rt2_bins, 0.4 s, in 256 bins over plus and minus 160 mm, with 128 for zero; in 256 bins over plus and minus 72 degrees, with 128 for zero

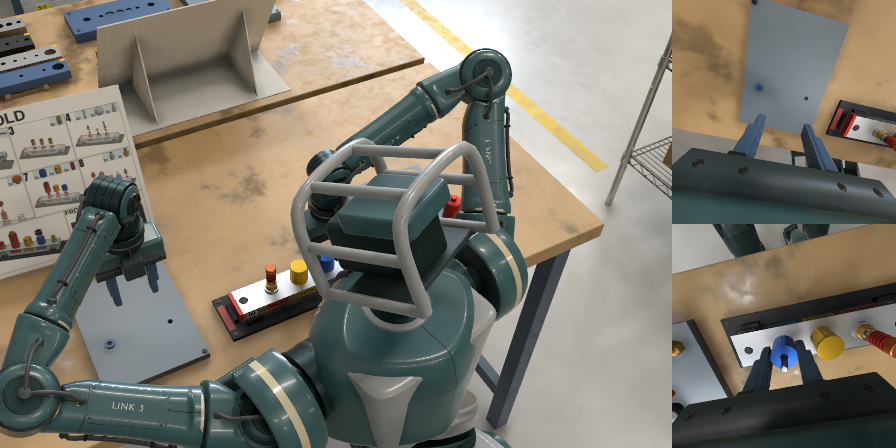R 291 -93 69, 0 0 -100, 17 99 0, 32. L 377 242 145, 1 0 -100, -19 -98 0, 50. Base. Camera -429 535 1138, 52 -47 -72, -64 -76 3

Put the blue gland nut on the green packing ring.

0 128 128 129 128 128 52 254 128 128 128 128 128 128 138 128 128 128
